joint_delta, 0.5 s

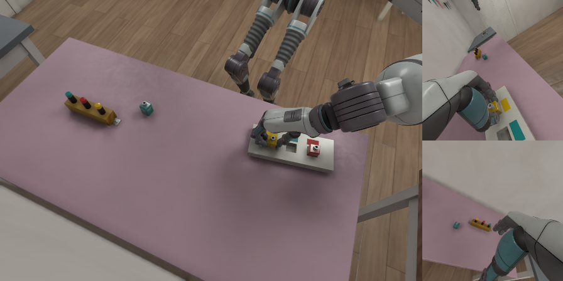R joints 128 62 -61 128 -104 98 -119, 623 -230 290, 0 0 -100, 100 0 0, 119, tips 21 -14 152, 30 130 154, 6 130 155. L joints 97 75 -61 110 106 -61 -39, 660 334 42, 3 -2 -100, -40 92 -3, 21, tips 21 -37 152, 34 -78 155, 9 -79 155. Torso joints 290. Camera 1023 396 648, -37 -29 -88, -60 80 -1

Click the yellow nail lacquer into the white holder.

R501500501500501501500500 L500501505503503495503486t504465486i497519494m499519492
